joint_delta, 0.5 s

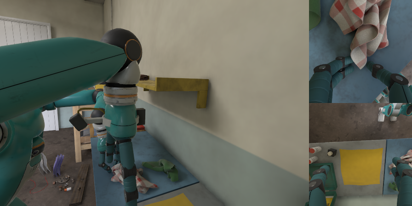R joints -56 107 110 99 -71 110 113, 394 -458 229, 0 0 -100, 0 100 0, 126, tips 0 -75 146, 12 74 147, -12 74 147. L joints 123 29 -83 104 -99 78 -42, 434 -109 20, 19 -12 -97, -82 -57 -9, 24, tips 0 21 145, 12 -20 146, -12 -21 146. Torso joints 341. Base. Camera 335 -725 427, 42 89 -18, 91 -42 4

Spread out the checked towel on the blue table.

L500500499500499500500484t500491500i500507500m500507500
